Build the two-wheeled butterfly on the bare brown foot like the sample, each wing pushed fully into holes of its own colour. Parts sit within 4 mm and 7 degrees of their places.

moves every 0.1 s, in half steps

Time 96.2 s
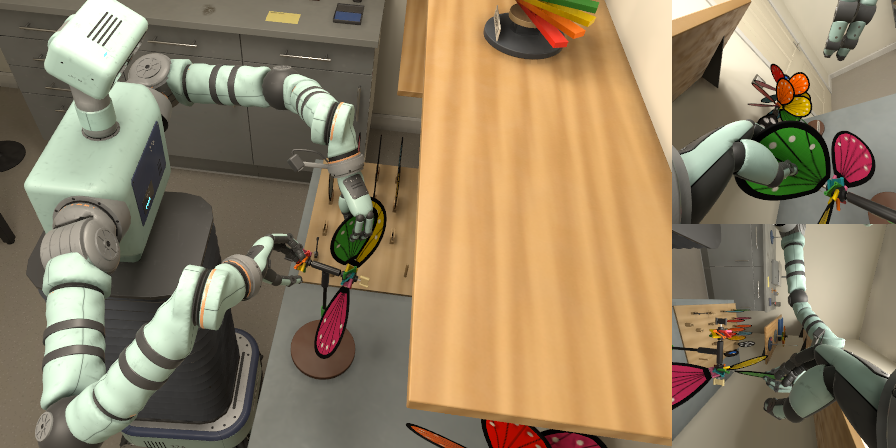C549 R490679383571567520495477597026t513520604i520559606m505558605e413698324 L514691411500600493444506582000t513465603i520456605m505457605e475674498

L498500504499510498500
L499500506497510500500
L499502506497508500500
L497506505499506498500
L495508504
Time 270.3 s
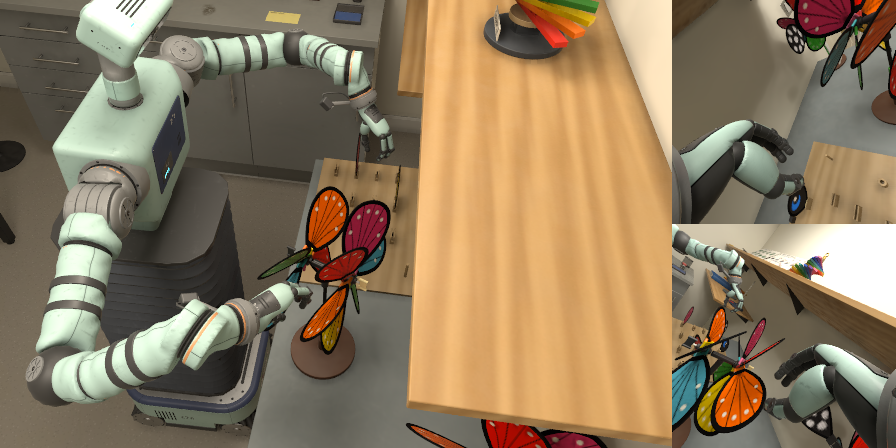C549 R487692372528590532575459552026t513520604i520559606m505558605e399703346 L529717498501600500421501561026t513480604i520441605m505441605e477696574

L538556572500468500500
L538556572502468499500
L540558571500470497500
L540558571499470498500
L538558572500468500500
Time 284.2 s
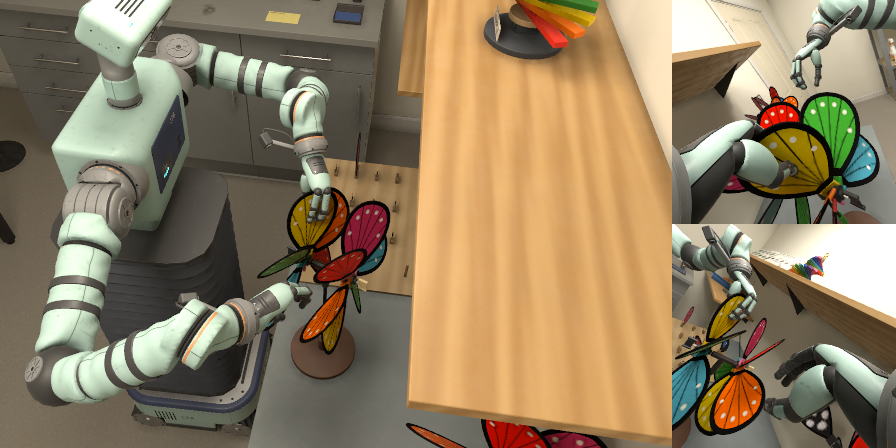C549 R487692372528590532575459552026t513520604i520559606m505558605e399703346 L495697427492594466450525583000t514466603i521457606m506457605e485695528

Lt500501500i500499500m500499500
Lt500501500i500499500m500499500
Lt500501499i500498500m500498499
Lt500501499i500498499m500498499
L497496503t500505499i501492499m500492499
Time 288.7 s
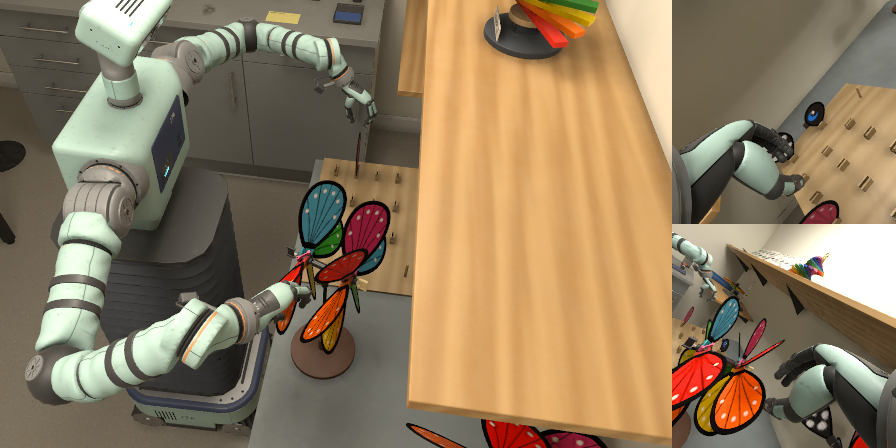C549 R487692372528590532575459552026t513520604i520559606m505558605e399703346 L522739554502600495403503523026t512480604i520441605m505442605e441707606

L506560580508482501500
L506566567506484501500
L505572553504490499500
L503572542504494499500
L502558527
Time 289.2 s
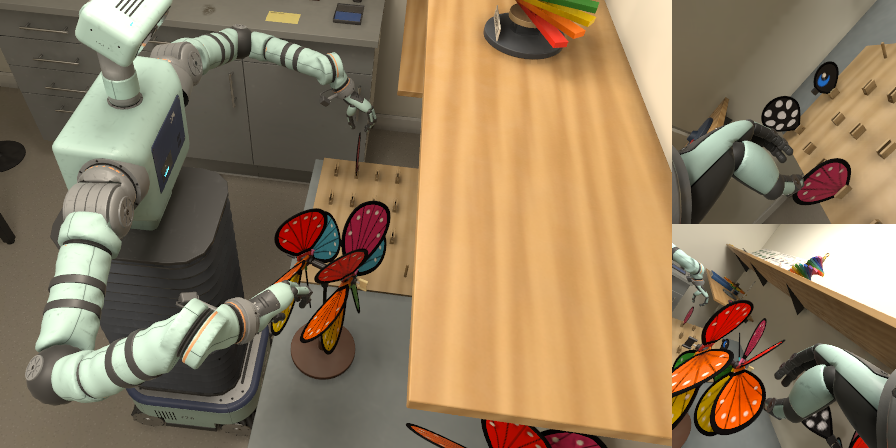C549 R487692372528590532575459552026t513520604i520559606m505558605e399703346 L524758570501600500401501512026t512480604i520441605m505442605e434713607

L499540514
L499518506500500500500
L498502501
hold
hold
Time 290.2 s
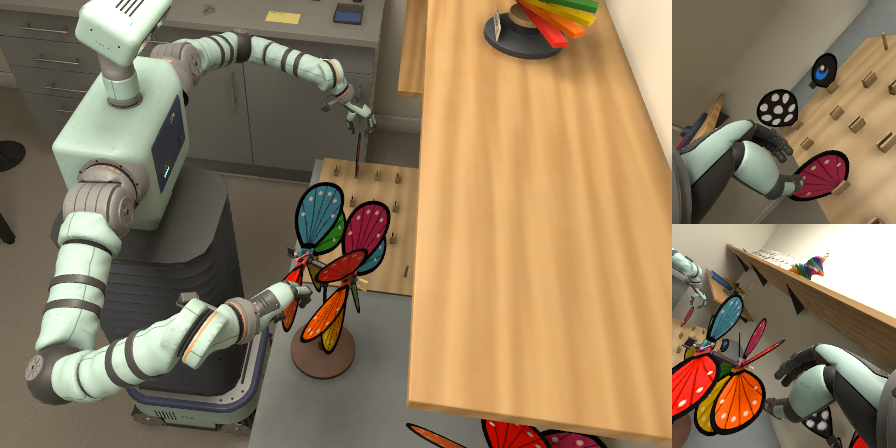C549 R487692372528590532575459552026t513520604i520559606m505558605e399703346 L524762571501600500401501512026t512480604i520441605m505442605e434716606

L497496500
hold
hold
hold
hold
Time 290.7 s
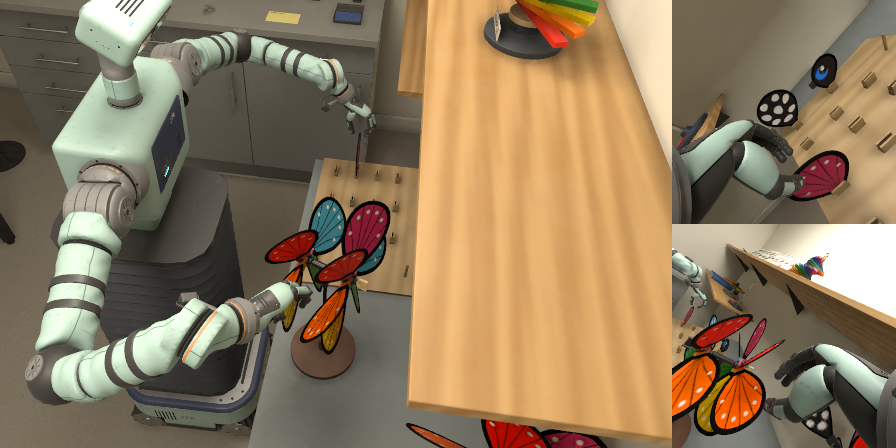C549 R487692372528590532575459552026t513520604i520559606m505558605e399703346 L524762571501600500401501512026t512480604i520441605m505442605e434716606

hold
hold
hold
hold
hold
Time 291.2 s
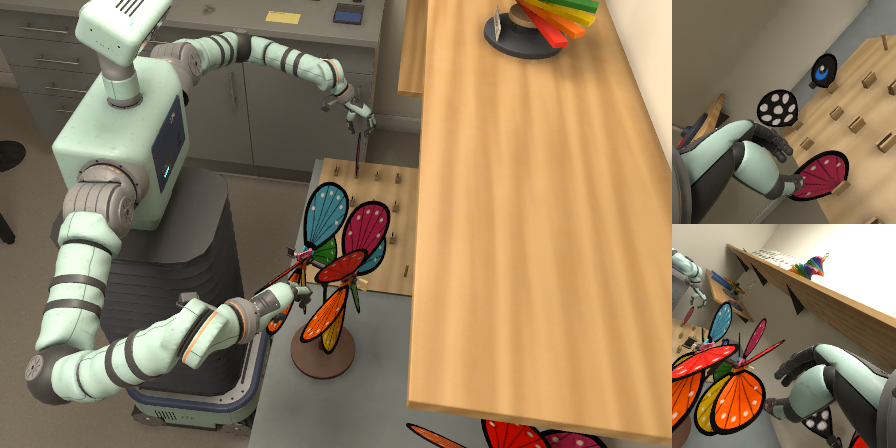C549 R487692372528590532575459552026t513520604i520559606m505558605e399703346 L524762571501600500401501512026t512480604i520441605m505442605e434716606

hold
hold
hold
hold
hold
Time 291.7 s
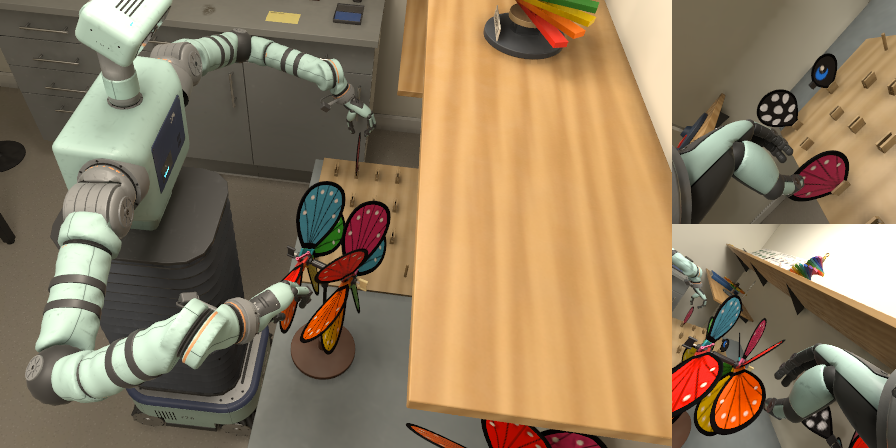C549 R487692372528590532575459552026t513520604i520559606m505558605e399703346 L524762571501600500401501512026t512480604i520441605m505442605e434716606

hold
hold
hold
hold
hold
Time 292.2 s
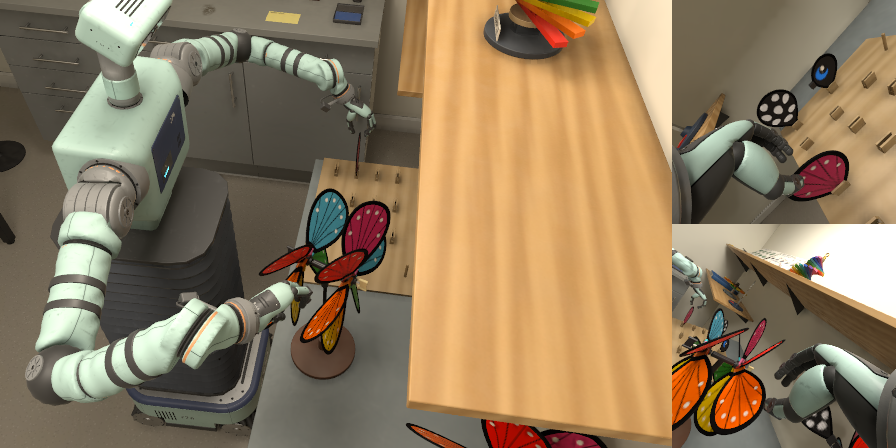C549 R487692372528590532575459552026t513520604i520559606m505558605e399703346 L524762571501600500401501512026t512480604i520441605m505442605e434716606

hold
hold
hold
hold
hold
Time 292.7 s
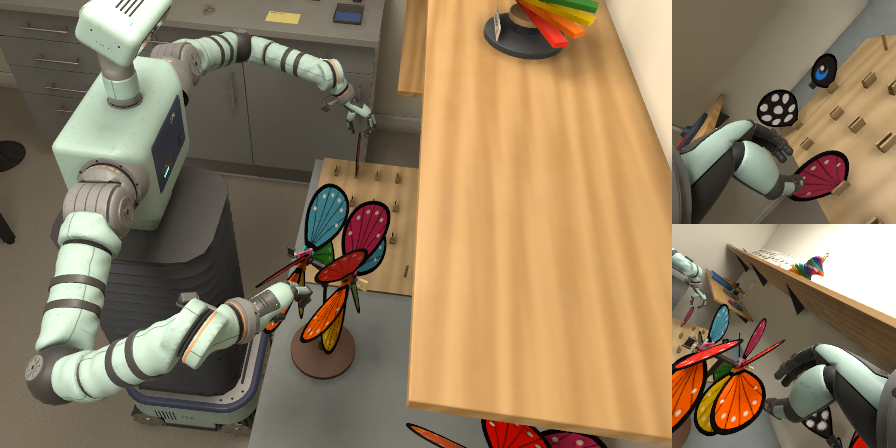C549 R487692372528590532575459552026t513520604i520559606m505558605e399703346 L524762571501600500401501512026t512480604i520441605m505442605e434716606

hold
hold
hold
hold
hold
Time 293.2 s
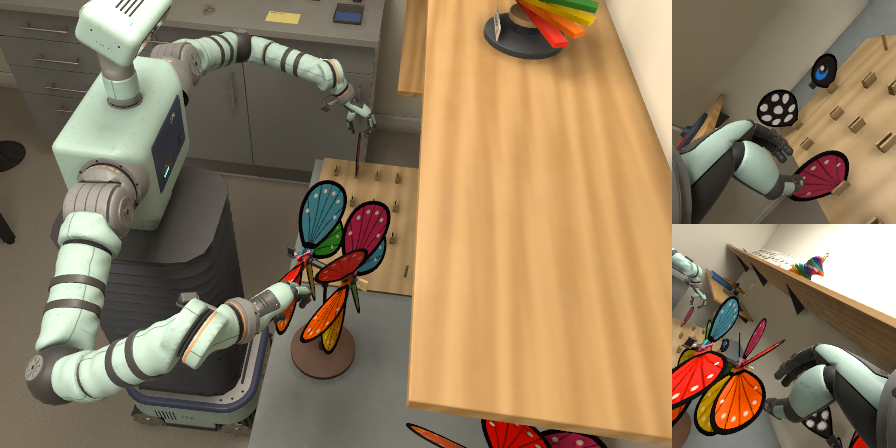C549 R487692372528590532575459552026t513520604i520559606m505558605e399703346 L524762571501600500401501512026t512480604i520441605m505442605e434716606

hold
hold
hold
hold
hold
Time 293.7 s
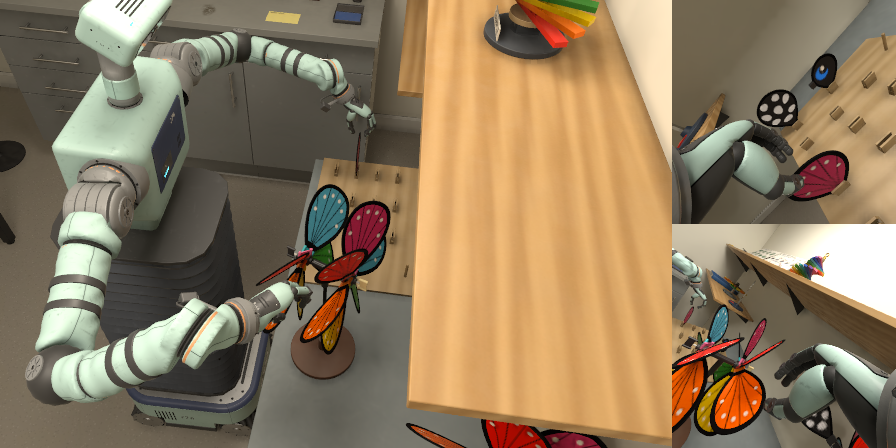C549 R487692372528590532575459552026t513520604i520559606m505558605e399703346 L524762571501600500401501512026t512480604i520441605m505442605e434716606

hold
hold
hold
L498520501t500495500i500504500m500504500
L498544501
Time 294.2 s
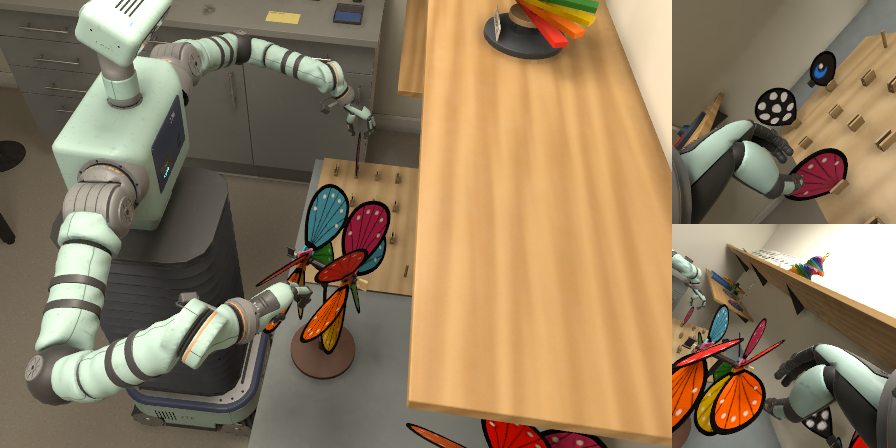C549 R487692372528590532575459552026t513520604i520559606m505558605e399703346 L524765571501600500401501512022t512478604i520443605m505444605e433717606

L497562500i500504500m500504500
L497570500t500497500i500504500m500504500
L498562501t500497500i500504500m500504500
L498544501t500497500i500504500m500504500
L497522500t500497500i500504500m500505500
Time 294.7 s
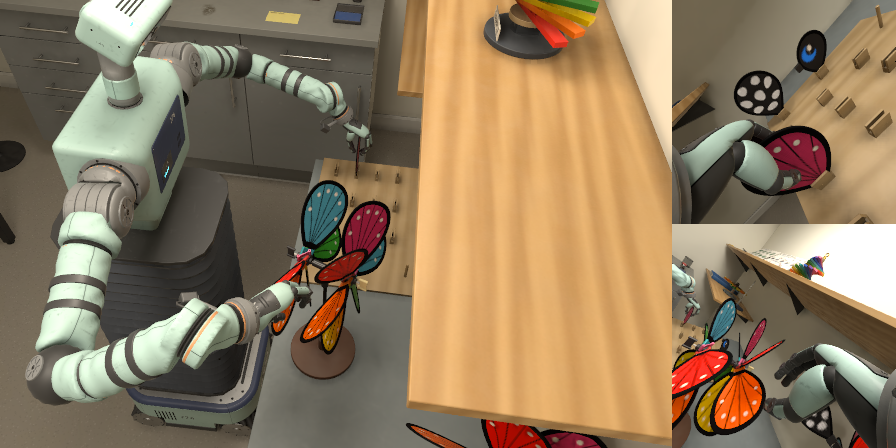C549 R487692372528590532575459552026t513520604i520559606m505558605e399703346 L524781571501600500401501512011t513473604i520449605m505450605e433726602

L497504500t500497500i500504500m500504500
Lt500497500i500505500m500505500
Lt500497500i500505500m500505500
Lt500496500i500505500m500505500
Li500505500
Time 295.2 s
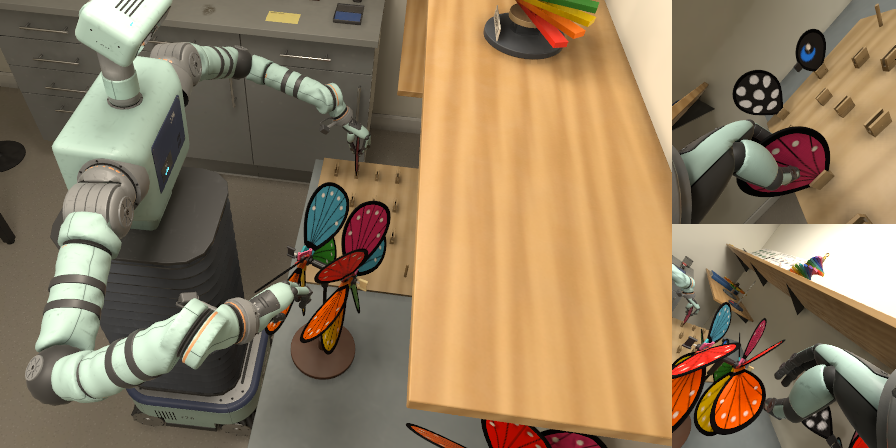C549 R487692372528590532575459552026t513520604i520559606m505558605e399703346 L524782571501600500401501512001t513469604i520455606m506456606e432727602

Lt501491497i499505498m499505497
Lt504470483i496515492m498515490
Lt508456464i493523484m497523482
Lt510454458i493526482m497525480
Li493527482m497526480
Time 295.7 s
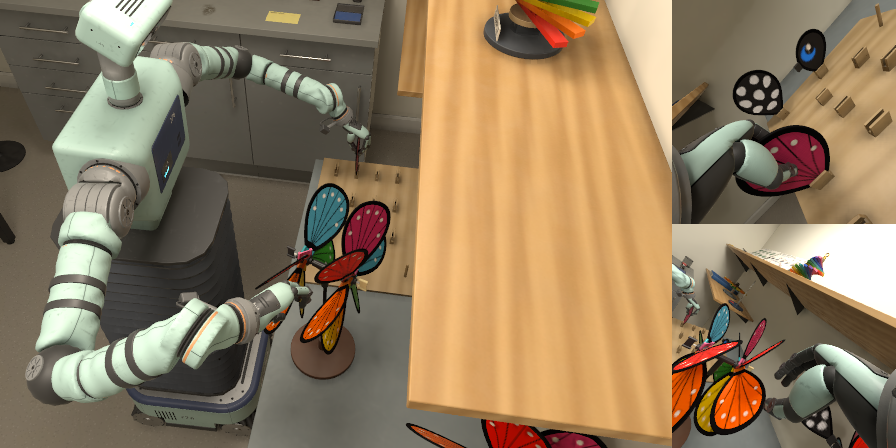C549 R487692372528590532575459552026t513520604i520559606m505558605e399703346 L524782571501600500401501512000t513466603i519457605m505457605e432727602

Lt510455459m497526479
hold
hold
hold
hold
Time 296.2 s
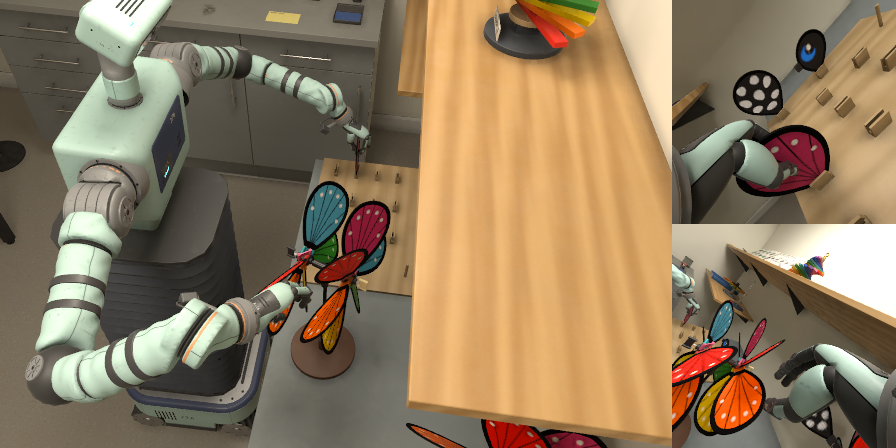C549 R487692372528590532575459552026t513520604i520559606m505558605e399703346 L524782571502600500401502512000t513466603i520457605m505457605e432727602

hold
L498480501
L498460501
L497444500
L498430501e506472513
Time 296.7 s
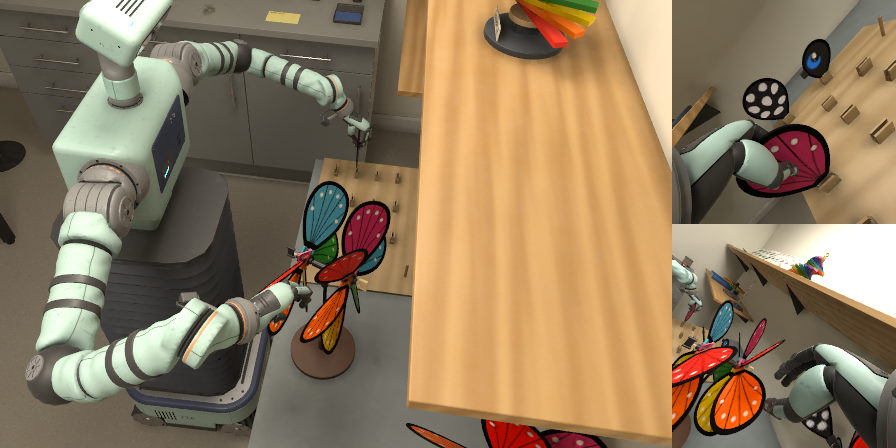C549 R487692372528590532575459552026t513520604i520559606m505558605e399703346 L524772571502600500401502512000t514466603i520457605m505457604e433723604

L501412502
L503398500
L504392499t508456461i492528481
L503392497
L499392493
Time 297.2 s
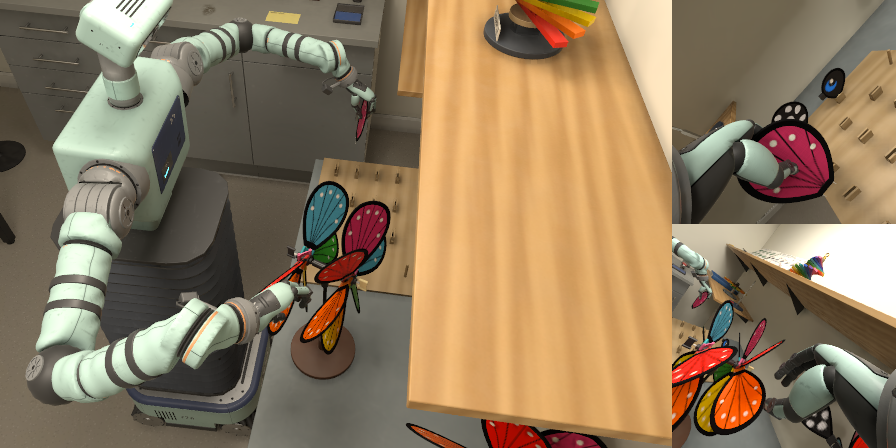C549 R487692372528590532575459552026t513520604i520559606m505558605e399703346 L525745570502600500401501512000t514465603i520456605m505458604e436709608

L496394483500502500500
L491398466500506500500
L485406453497510500500
L478420438497512500500
L472432425497514500500
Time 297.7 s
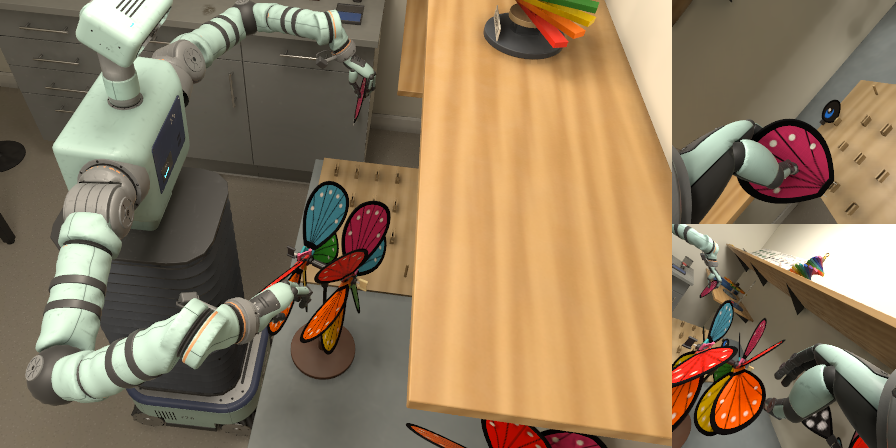C549 R487692372528591532575459552026t513520604i520559606m505558605e399703346 L521720558502600499402502520000t514465603i520456605m505458604e441695608

L466446414497516500500
L464458408497518500500e537496482
L464464405497518500500e545502476
L464466405497518500500
L464466405497518500500t507457462i492529480m497525480
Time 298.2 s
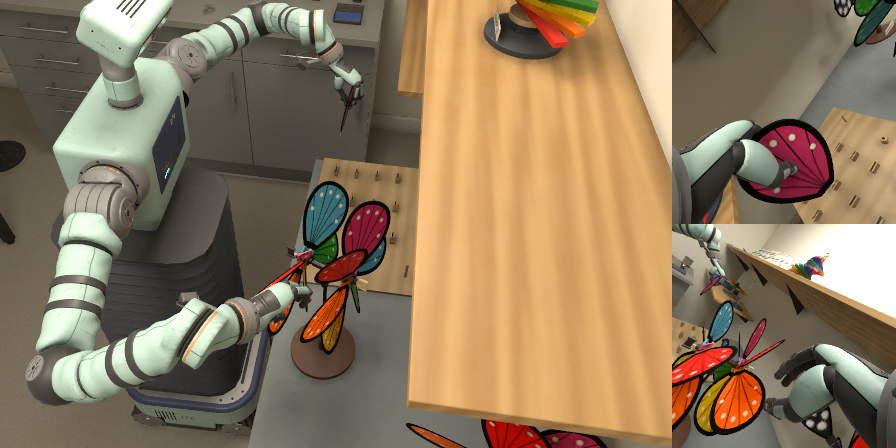C549 R487692372528591532575459552026t513520604i520559606m505558605e399703346 L512709532502600498407503536000t514465603i520456605m505458604e452692602

L462468407497518500500
L462466407497518500500
L461466405497518500500
L462468407497518500500e559486439
L462468407497518500500e558486432
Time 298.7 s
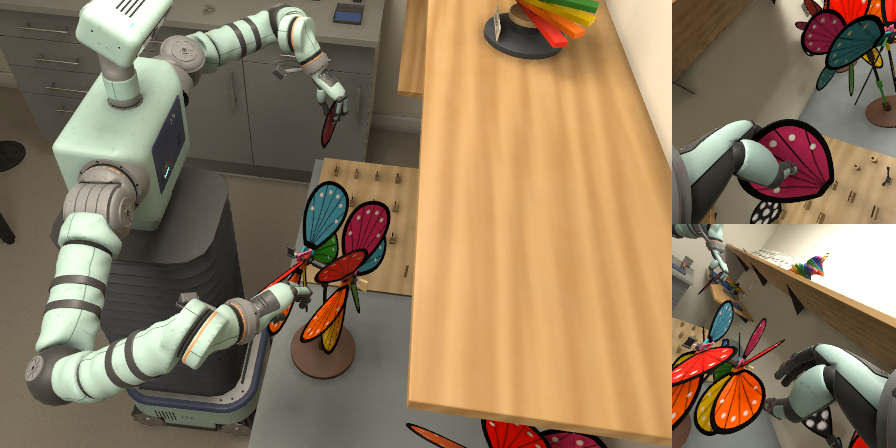C549 R487692372528590532575459552026t513520604i520559606m505558605e399703346 L502701505502600496414504551000t514465603i520456605m505458605e468687589

L462468407497518500500
L462468407497518500500
L462466407497518500500
L462466407497518500500e540476416
L464466408496518498500e533478414
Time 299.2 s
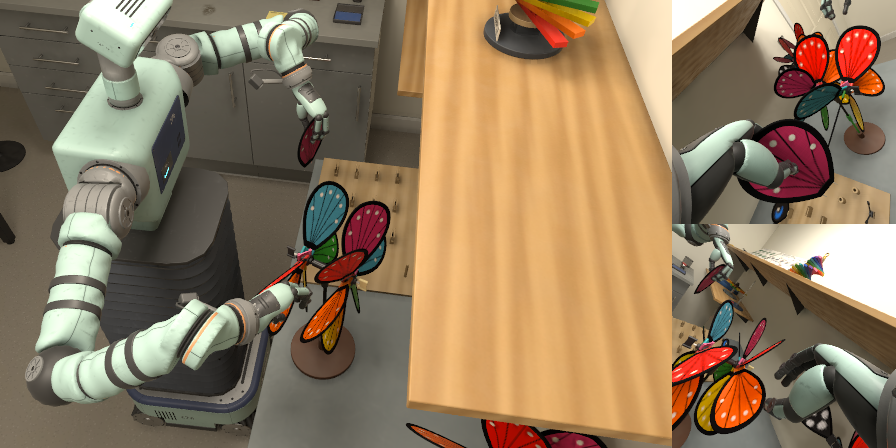C549 R487692372528591532575459552026t513520604i520559606m505558605e399703346 L492692478502600495424505565000t514465603i520456605m505458605e481678567

L464466408496518498500e526476414
L462466410497518500500e519474409
L462468410497518500500e513480409
L462468407496518498500t506457462e508484408
L462466407496518498500e500480409
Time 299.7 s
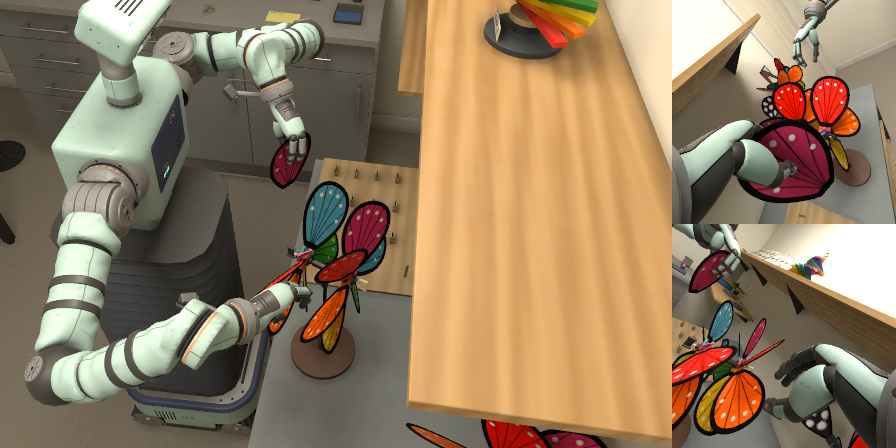C549 R487692372528591532575459552026t513520604i520559606m505558605e399702346 L481684451502600493436506577000t514465603i520456605m505457605e485671542

L462468410497518500500e495484409
L465468410496518498500e489490408
L476474411496516498500e485498409
L491486414494516499500e484508420
L516508435496512501500e490520446
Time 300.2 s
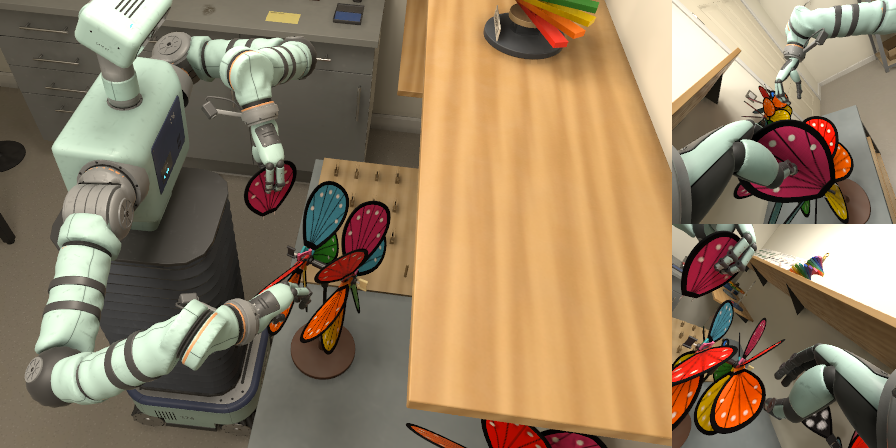C549 R487692371528590532575459552026t513520604i520559606m505558605e399703346 L476679426500600492449507586000t513465603i520456605m505457605e481668517

L541526459497508500500e497522474
L556534480e503528495
L559538493t507457463
L550532498
L537524498
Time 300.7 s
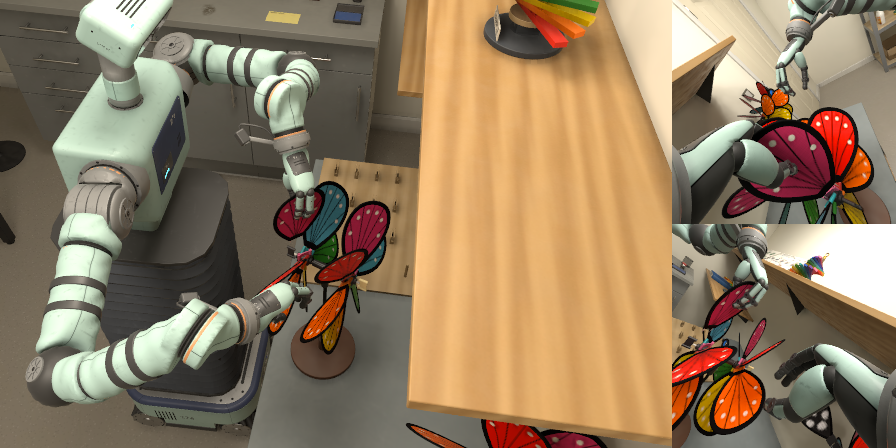C549 R488692372528591532575459552026t513520604i520559606m505558605e399703346 L489688421500600491452508587000t513465603i520456605m505457605e482675514

L517512499
hold
L498498504
hold
hold
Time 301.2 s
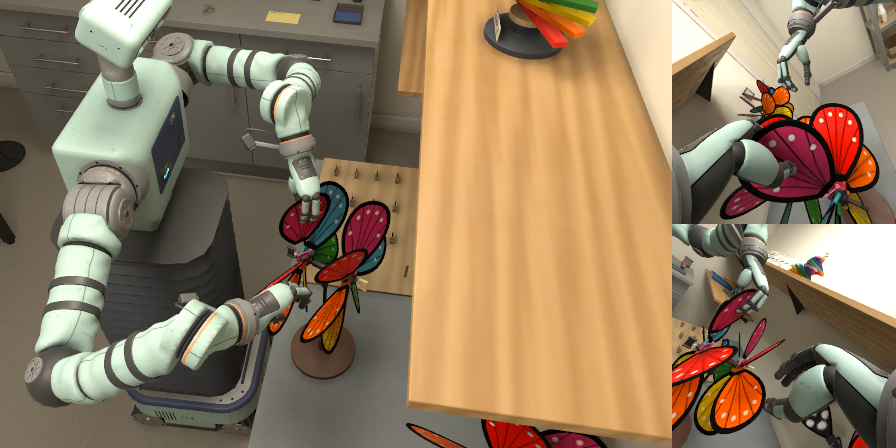C549 R487692372528590532575459552026t513520604i520559606m505558605e399703346 L491690420500600491451508587000t513465603i520456605m505457605e482677514

hold
L497496503
Lt506457464i491529479
L495496504
L495496504
hold
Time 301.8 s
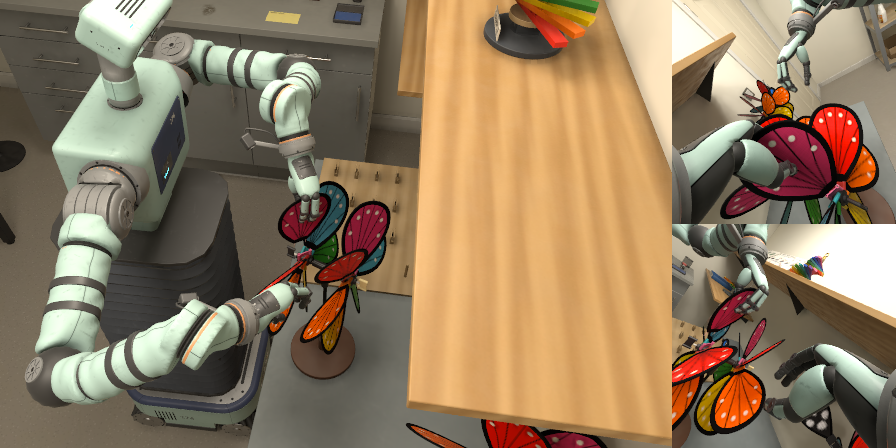C549 R487692372528590532575459552026t513520604i520559606m505558605e399703346 L491689421500600491451508587000t513465603i520457605m505457605e482676514

hold
L496498501498504494500
L494500499495510488500
L494500499495510488500i491528480m496527478
L494502499497508490500
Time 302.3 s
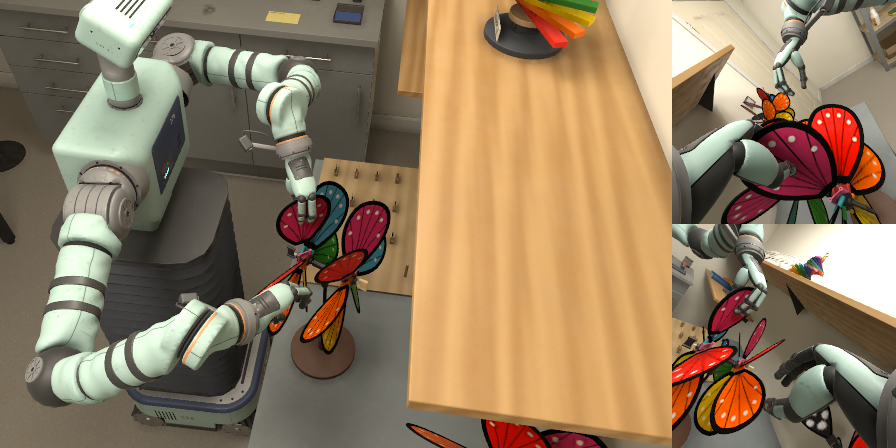C549 R487692372528590532575459552026t513520604i520559606m505558605e399703346 L490690420507599488458514589000t512465603i520457605m505457605e482678514

L497506503
L497508503499502498500
L497506503
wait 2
L498496504
hold
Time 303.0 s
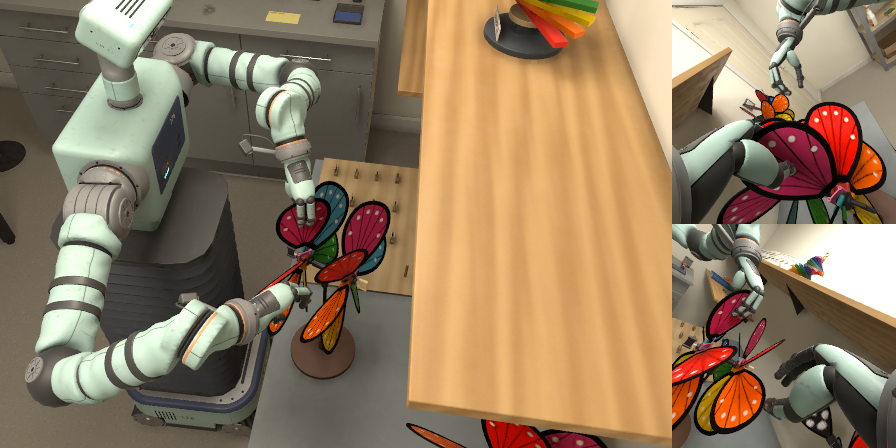C549 R487692372528590532575459552026t513520604i520559606m505558605e399703346 L490692420508599487459515590000t512465603i520457605m506457605e483680515

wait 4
L500498503
Lt507458465m496527477
hold
hold
L497496503500496497500
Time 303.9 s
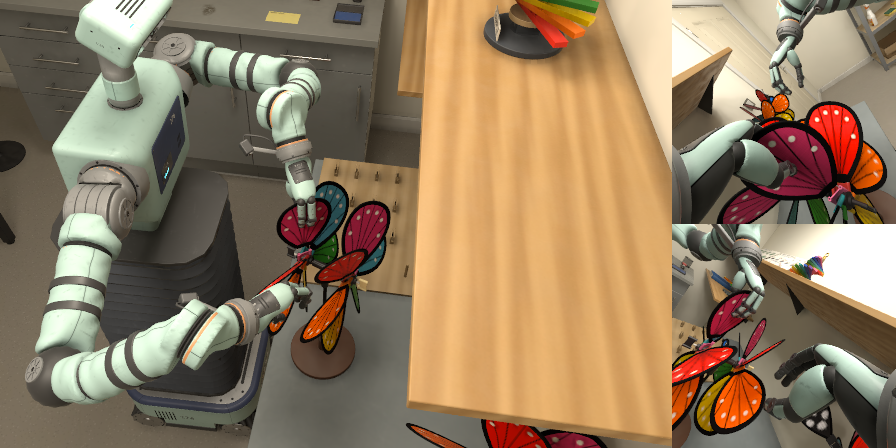C549 R487692372528590532575459552026t513520604i520559606m505558605e399703346 L491692420509599487459515590000t512465603i520457605m505457605e483681515

L497496503499490496500
L498496501497490497500
L498496501497492497500
L497498503499494498500
hold
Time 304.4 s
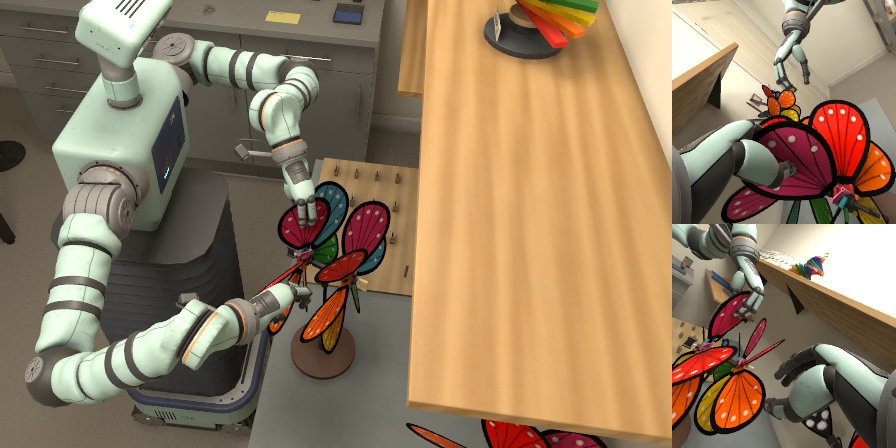C549 R487692372528590532575459552026t513520604i520559606m505558605e399703346 L491692419512598487452517586000t512465603i520457605m505457605e483679515

hold
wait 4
L497500503
L497502503500502500500
L497504503
L498508504
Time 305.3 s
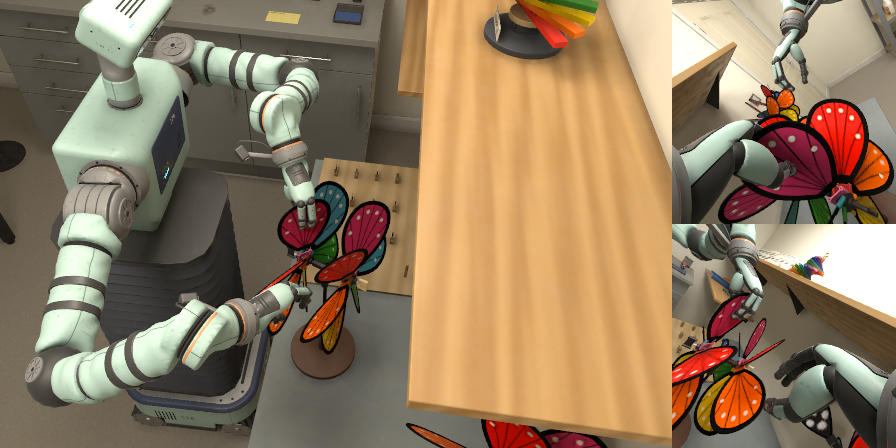C549 R487692372528590532575459552026t513520604i520559606m505558605e399703346 L491693419512598487453517587000t512465603i520457605m505457605e483680515

L498512504
L498510504
L495504504
hold
L497498503
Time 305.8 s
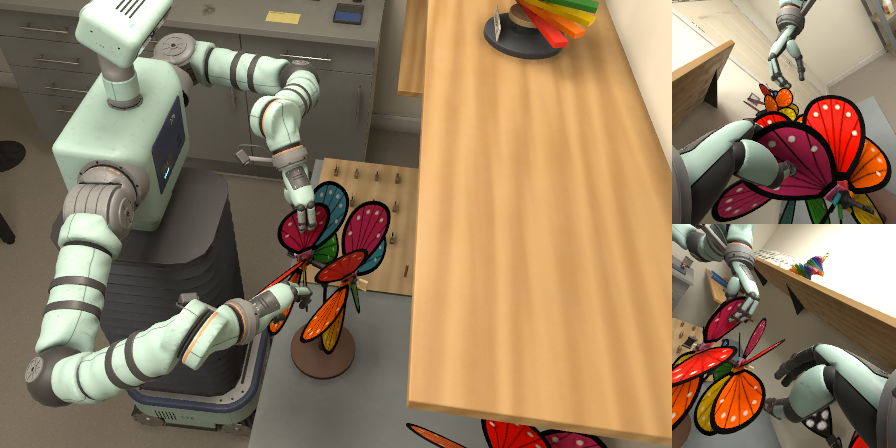C549 R487692372528590532575459552026t513520604i520559606m505558605e399703346 L491696420512598487453517587000t512465603i520457605m505457605e483682516

hold
Lt507458466i491529479m496528476
L501498507497500503500
L502500512494500502500
L500506510494500502500
L499512506
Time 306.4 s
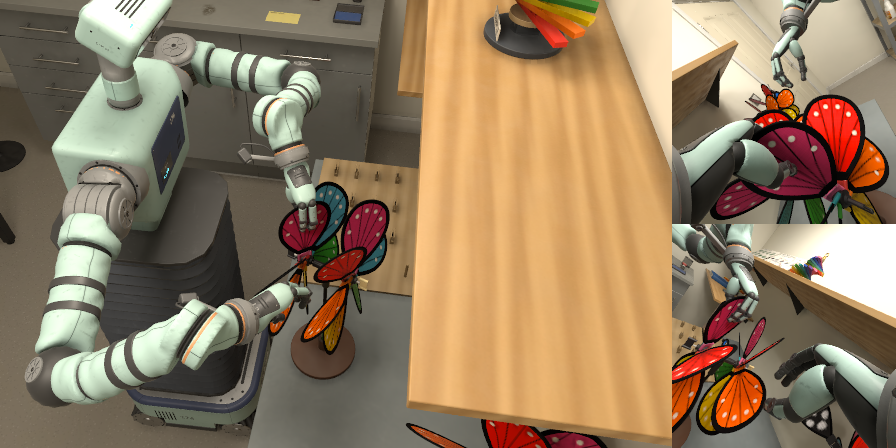C549 R487692372528590532575459552026t513520604i520559606m505558605e399703346 L491696421510598484453519586000t513465603i520457605m505457605e484684518

L500518503
L503522500
L504520499
Lt510456460i492527482m497526479
hold
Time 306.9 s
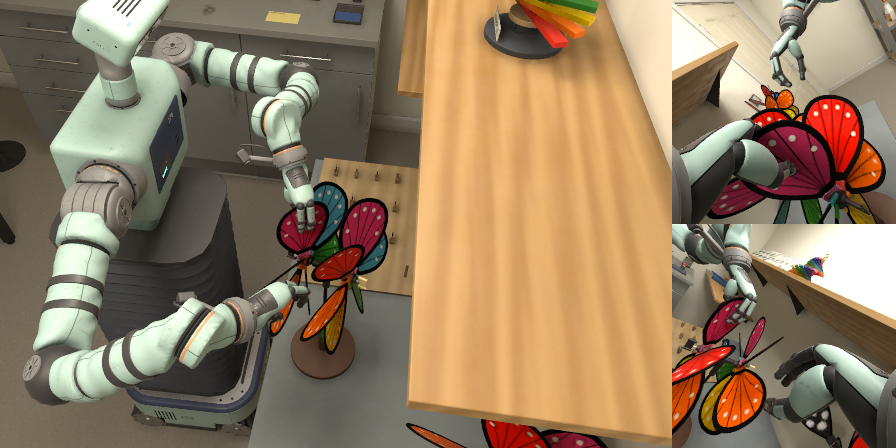C549 R487692372528590532575458552026t513520604i520559606m505558605e399703346 L490697421510598483453520586000t513465603i520457605m505457605e484685518

hold
hold
hold
L506506501
L506494501503502500500
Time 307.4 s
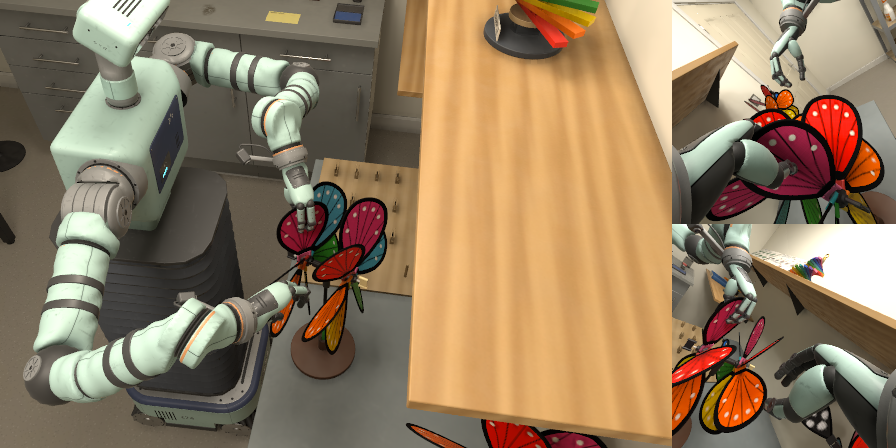C549 R487692372528590532575458552026t513520604i520559606m505558605e399703346 L490697421510598483453520586000t514465602i520456605m505457605e484685518

L503494497507510496500
L497498497512520493500
L492500499515526490500
L489502499517530489500
L490502498515532487500
